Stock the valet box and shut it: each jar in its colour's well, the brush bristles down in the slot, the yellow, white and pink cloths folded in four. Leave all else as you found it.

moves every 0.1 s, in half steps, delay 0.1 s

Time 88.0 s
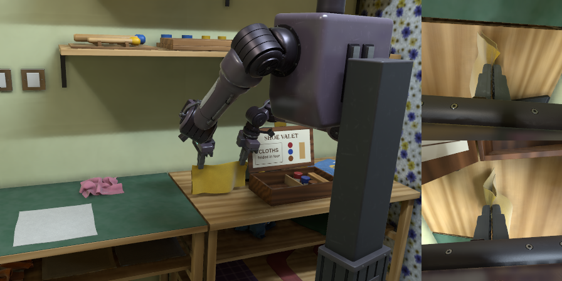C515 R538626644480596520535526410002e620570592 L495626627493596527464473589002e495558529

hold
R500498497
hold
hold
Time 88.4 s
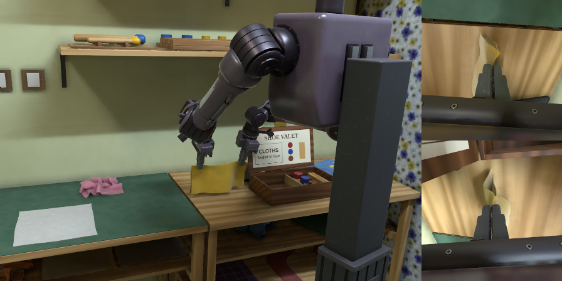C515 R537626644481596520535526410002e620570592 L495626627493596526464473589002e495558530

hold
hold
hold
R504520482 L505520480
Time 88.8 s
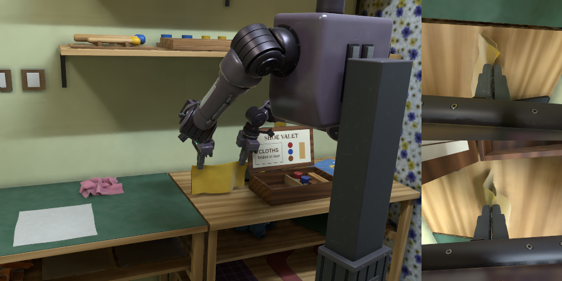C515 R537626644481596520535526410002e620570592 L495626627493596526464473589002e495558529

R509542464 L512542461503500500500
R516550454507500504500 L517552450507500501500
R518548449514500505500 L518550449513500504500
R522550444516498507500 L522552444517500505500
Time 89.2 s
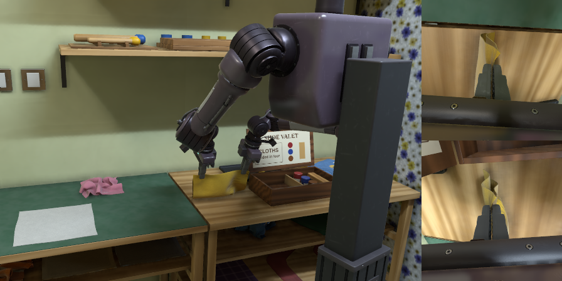C515 R539635637479595523534529411002e627570591 L497635620492595530464469588002e493562522

R522550444517498508500 L524552443519500507500
R521552446517500508500 L522552444519500507500
R521550446517500508500 L521550446519500507500
R521542448516500509500 L521542446517500508500
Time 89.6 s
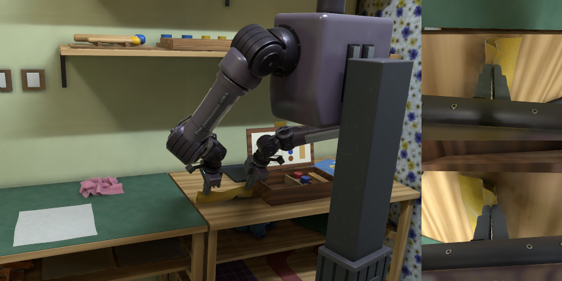C515 R544646624475590534533541415002e641567592 L502646608488590542466456583002e489566505

R520534450516500509514 L520534450516500507514
R518524454514500508500 L518524454514500505500
R517516461511500505500 L516516460513500504500
R511506477 L509508476
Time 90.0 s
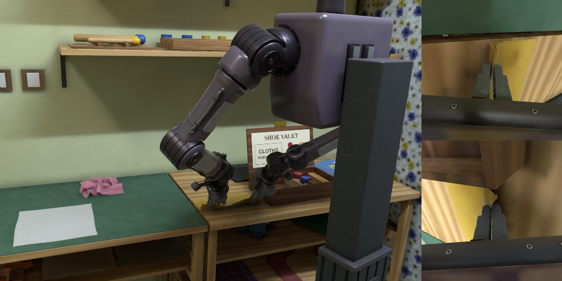C515 R548653614469585543531552421003e645564593 L506653597484584552468446578012e486565495

hold
R500500500
hold
hold
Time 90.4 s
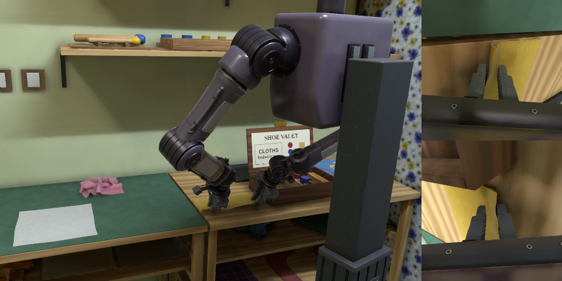C515 R549654612469584545531553421016e645564593 L507654595484583553468444577016e486565492

L500498497501500501500
hold
hold
hold
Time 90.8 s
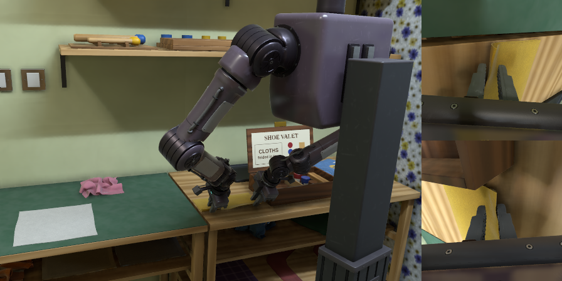C515 R549654612469584545531553421016e645564593 L507654595483583554469444577016e486565492

hold
hold
L501498501
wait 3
R508474486 L503490491
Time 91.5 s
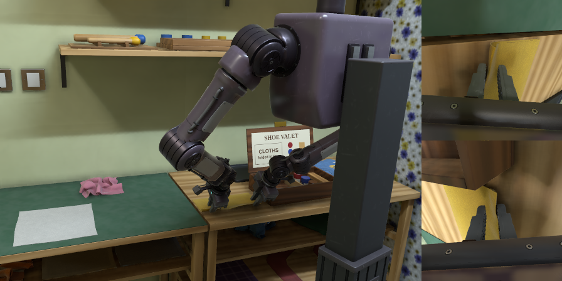C515 R549654612469584545531553421016e645564593 L507654596483583554469444577016e486565493

R516452474500502500540 L505480486
R509446473496512504540 L506470479
R497450480489524509540 L506462476500500500534
R490464488481538512540 L495458476499500499500
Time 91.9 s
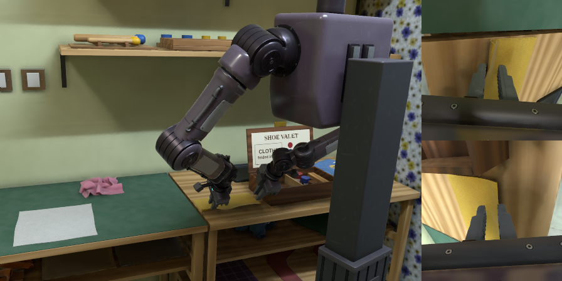C515 R551645608470584544524552418016e649562593 L508649592483583554469444577016e484564490

R484476493475548515540 L484458479496500499500
R480480495474552516540 L474464484490498499500
R479478496474552516534 L466468487486498498500
R479476496474552516500 L463468490484500496500
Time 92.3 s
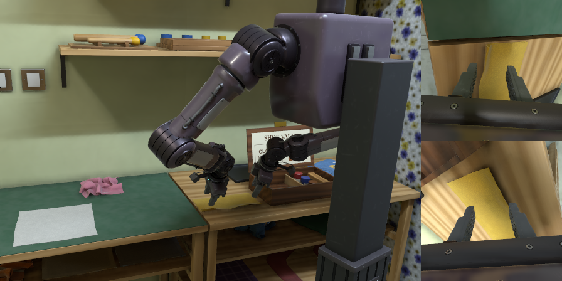C515 R547639607475589538487536408056e649567584 L504641589484585549468448579049e480561484

R476476496474554516500 L460466490486500498500
R476476496476554516500 L460468490486498498500
R476474496476552516500 L460468490486498498500
R474474495474552516500 L461468488486500498500
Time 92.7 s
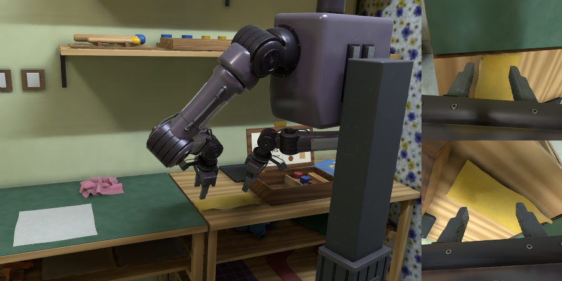C515 R542635607477592531452517414068e642574569 L496635587485590541466456583050e479560483

R476474496474552516500 L463468490486500498500
R476476496474552516500 L466472490486500498500
R476476496475550518500 L471474492489500498500
R482480496479542513500 L479480494490500499500
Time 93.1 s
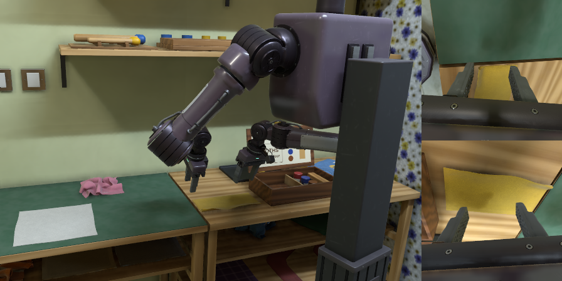C515 R536629606476595521421493439068e631578555 L487628585487594531465466587050e480560487

R486482498486530509500 L486486495
R493490499493516504500 L494490497497500500500
R500496500497506503500
hold
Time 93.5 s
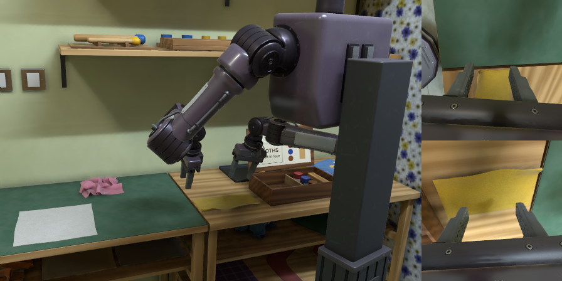C515 R533626605473595516410481461068e625578550 L483625584488595527465470589050e479560490

hold
hold
hold
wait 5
Re505500513
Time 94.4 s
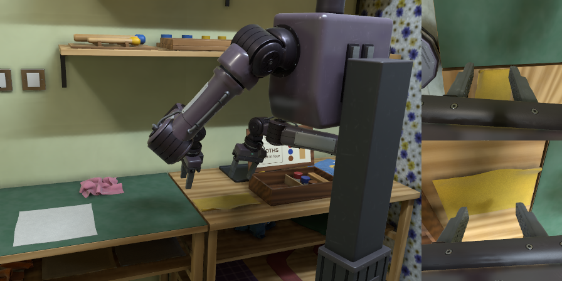C515 R533626605473595515410480461068e625578549 L483625584488596527465470589050e479560490

R496508504498500496500
R488528516495500490500
R479550525490500482500 L503500500
R470566532487502476500
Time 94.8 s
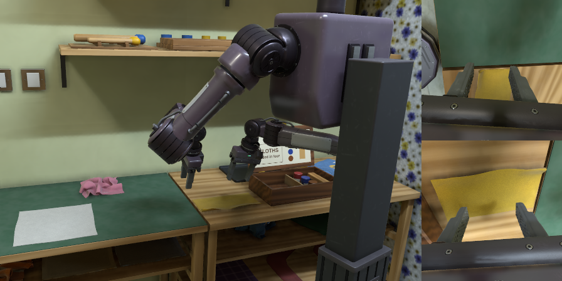C515 R531631608478597513409484462068e622579553 L484625584488596527465470589050e479560490

R467570535485502475500
R474564530485502475500
R482554522487500479500
R489550514494500489500
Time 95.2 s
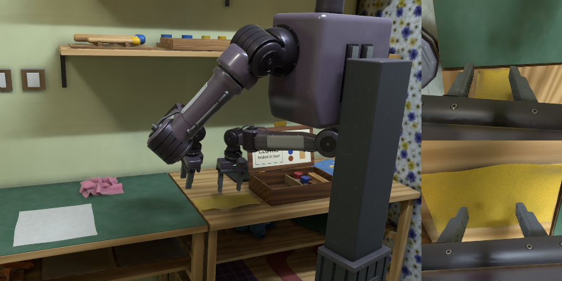C515 R524645615497600502407498464068e604577564 L483625584488596527465471589050e479560490

R495546509
R500538503500500500500
R503530500
R503524500
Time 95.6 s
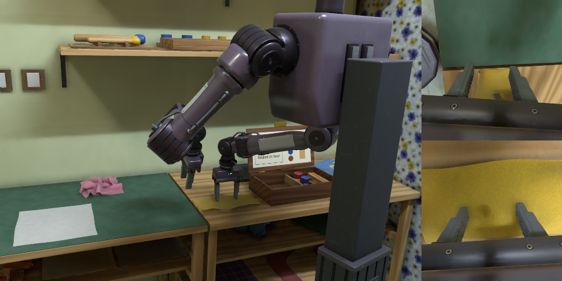C515 R522655617500600500407500463068e596574569 L484625584488596527465470589050e479560490

R503516500
hold
hold
hold
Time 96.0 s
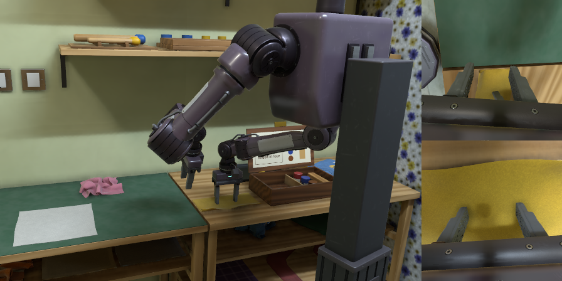C515 R522657617500600500407500464068e594573570 L484625584488596527465470589050e479560490

R503506500500500500490
R503504503500500500490
R503504503500500500490
R503504503
R503504503500500500490
R503504503500500500490
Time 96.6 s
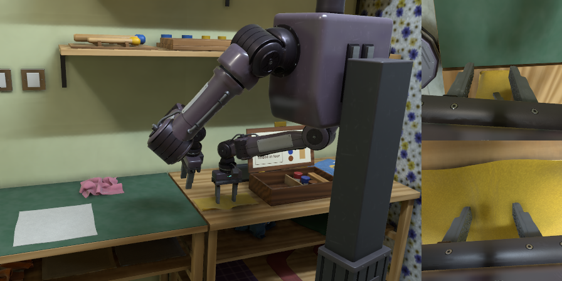C515 R522657617500600500407500464059e594573570 L484625584488596527465470589050e479560490

R504504501501500499490
R506504500501500499490
R506504497
R507504496500500500490
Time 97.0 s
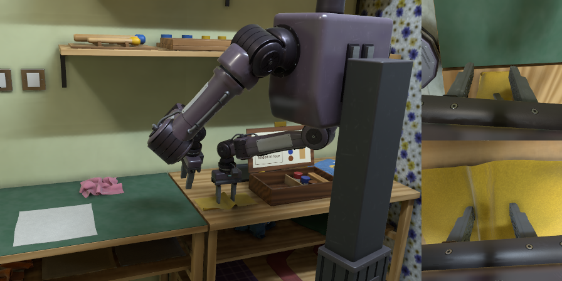C515 R522657618500600500407500463049e593573571 L484625584488596527465470589050e479560490

R507504496500500500490
R508504497500500500490
R508504494500500500490
R507504496500500500490
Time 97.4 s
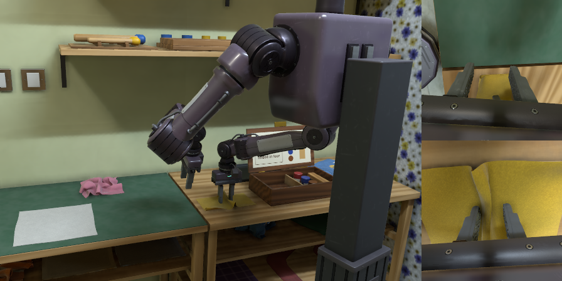C515 R522657617500600500407500463029e594573570 L484625584488596527465470589050e479560490

R507504496499500499490
R506504497499500499490
R506504497500500500490
R504504498500500500495
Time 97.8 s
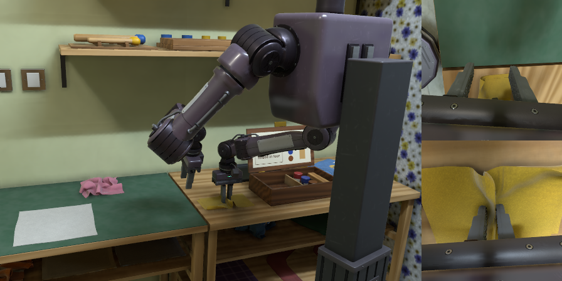C515 R522657617500600500407500464010e594573570 L484625584488596527465470589050e479560490

R504504498500500500495
hold
R504500498
R504480498503500506500
R504454498507500513490
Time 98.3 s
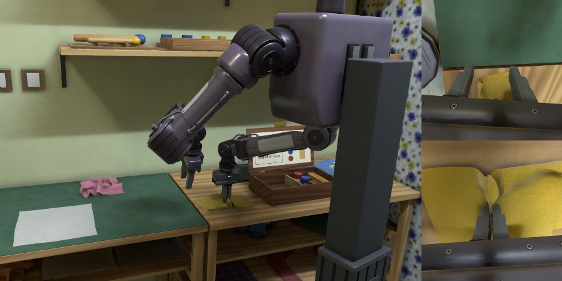C515 R522657617500600500407500464003e594573570 L484625584488596527465470589050e479560490

R506428500512500517500
R509412503513498521500
R523414513515492519500
R542426526516482515500
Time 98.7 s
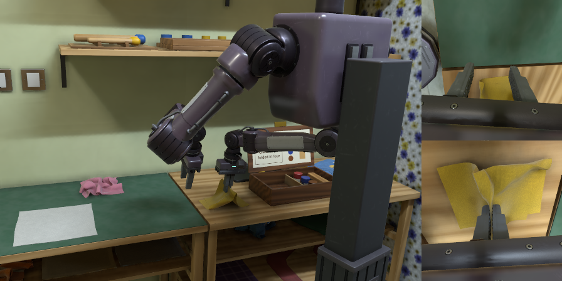C515 R523643617488599508408492463003e605577563 L484625584488596527465470589050e479560490

R556444537516474509500
R566460543516468504500
R559472536513472501500e534502491
R545482526510480501500e521502492
